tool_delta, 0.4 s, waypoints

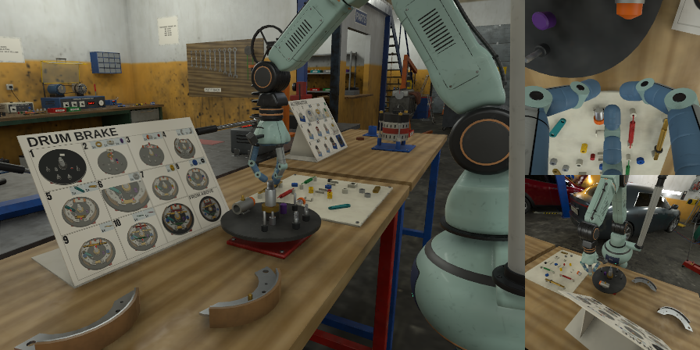R 21 247 921, 0 100 0, -48 0 88, 22, tips 0 -22 144, 15 9 143, -15 8 143. Base. Camera 355, 0 25 97, 100 1 0

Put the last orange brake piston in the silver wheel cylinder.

R378541542500499499518t500494502i509505503m491506503 B500500500
